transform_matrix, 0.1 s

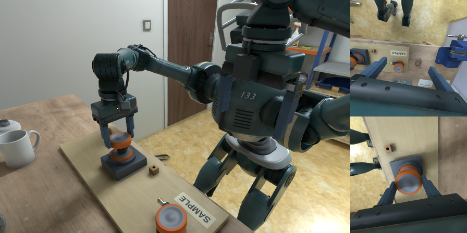R 505 -74 114, -1 0 -100, 98 17 -1, 64. L 361 229 277, 0 0 -100, 0 100 0, 110. Base. Camera 663 420 449, -52 -72 -47, -82 58 2
right matrix: -0.175 0.985 -0.014 0.505 0.985 0.175 0.000 -0.074 0.002 -0.013 -1.000 0.114; gripper: 0.064
left matrix: -1.000 -0.001 0.000 0.361 -0.001 1.000 -0.001 0.229 0.000 -0.001 -1.000 0.277; gripper: 0.110
base: 0.000 0.000 0.000

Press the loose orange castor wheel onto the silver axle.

right matrix: -0.174 0.985 -0.013 0.505 0.985 0.174 0.000 -0.074 0.002 -0.013 -1.000 0.103; gripper: 0.054
